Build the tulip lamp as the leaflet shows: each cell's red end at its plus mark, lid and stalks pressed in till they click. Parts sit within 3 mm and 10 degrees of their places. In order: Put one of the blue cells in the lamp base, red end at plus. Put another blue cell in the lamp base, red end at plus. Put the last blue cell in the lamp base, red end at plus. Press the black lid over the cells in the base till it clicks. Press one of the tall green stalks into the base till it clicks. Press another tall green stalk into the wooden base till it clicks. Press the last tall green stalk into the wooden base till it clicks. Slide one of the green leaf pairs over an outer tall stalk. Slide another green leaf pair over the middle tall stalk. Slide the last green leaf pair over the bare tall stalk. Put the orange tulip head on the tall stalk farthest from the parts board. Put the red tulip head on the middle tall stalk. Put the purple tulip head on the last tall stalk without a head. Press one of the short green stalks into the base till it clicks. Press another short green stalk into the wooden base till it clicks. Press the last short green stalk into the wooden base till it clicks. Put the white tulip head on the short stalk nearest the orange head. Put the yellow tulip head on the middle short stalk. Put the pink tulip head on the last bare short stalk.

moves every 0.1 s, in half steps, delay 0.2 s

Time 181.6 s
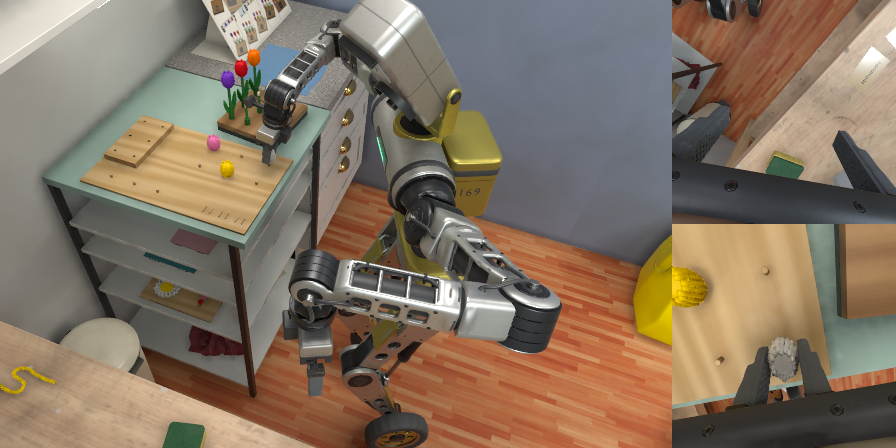C548 R466757541484598506535500594028e511700600 L501711363500600500513500401110e573664356

R500456584500504500500
R502458594500504500500
R502460595500506500500
R500464596500506500500
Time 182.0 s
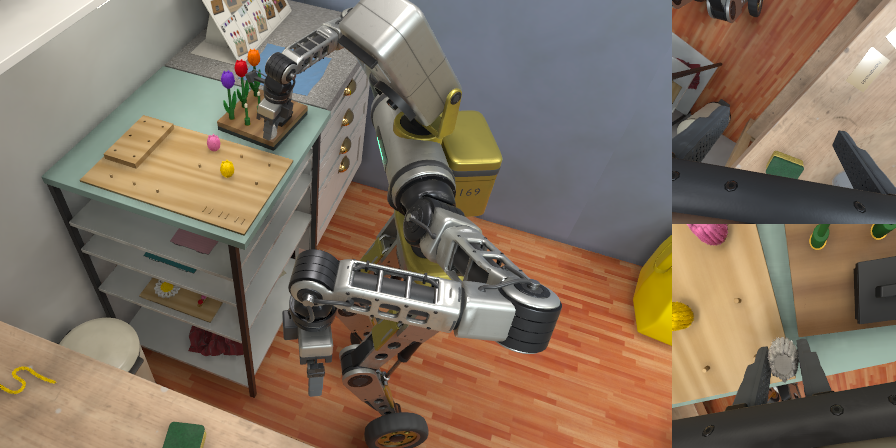C548 R466747558484598507538500593028e526693605 L501711363500600500513500401110e573664356

R500468596500504500500
R501472598502504499500e553488503
R502474600502506499500e543494501
R502480600500506500500e536496499
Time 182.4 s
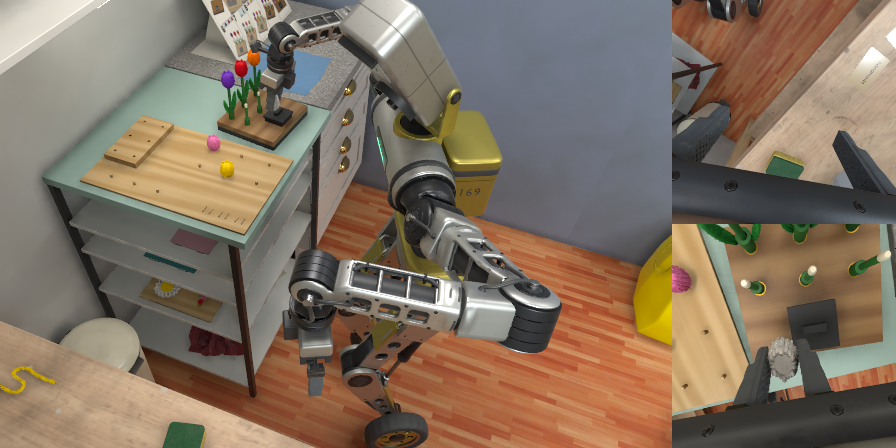C548 R466739579484598507541500591028e540689607 L501711363500600500513500401110e573664356

R500484596500504500500
R501488577
R501492553502502499500
R500496528
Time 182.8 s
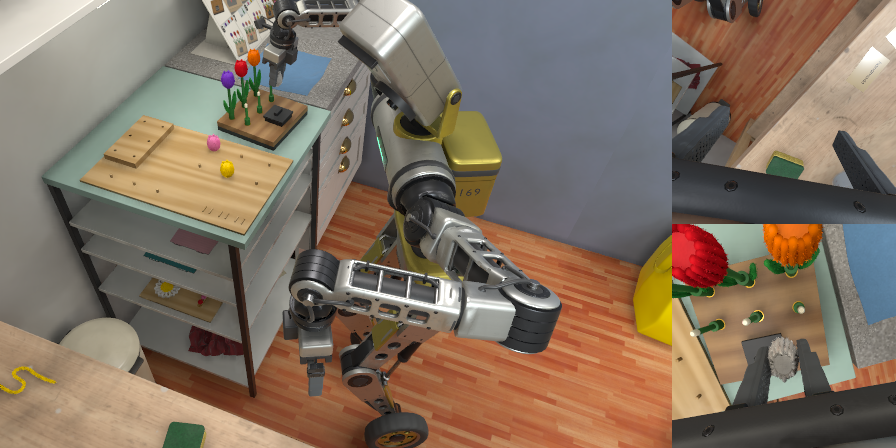C548 R467735601485599507544500590028e546688607 L501711363500600500513500401110e573664356

R499498509
hold
R500500500
R496502501
R482504509
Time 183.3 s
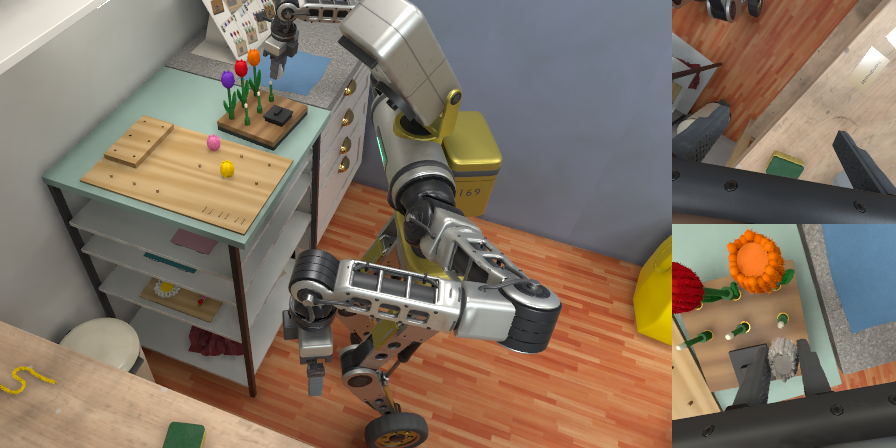C548 R467735603485599508544500590028e547687607 L501711363500600500513500401110e573664356

R467506515
R475514512
R490520506
R496522501
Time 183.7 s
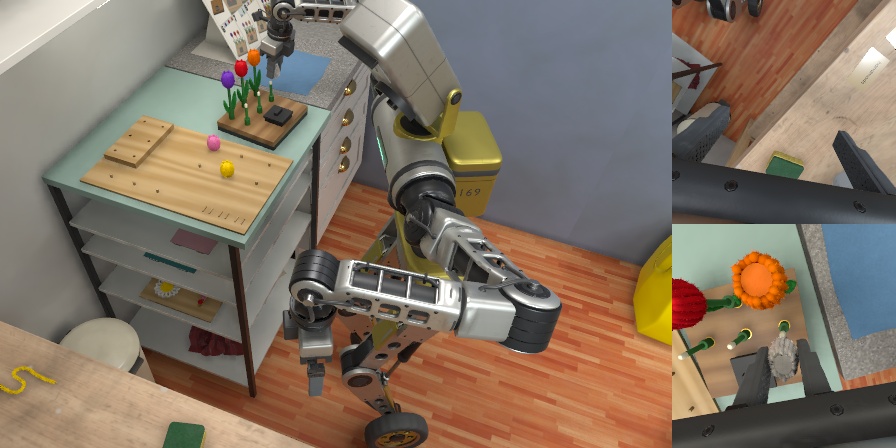C548 R462736606485599508544500590028e542688607 L501711363500600500513500401110e573664356

R500522500
R500522500
R500522500500502500516
R500518500
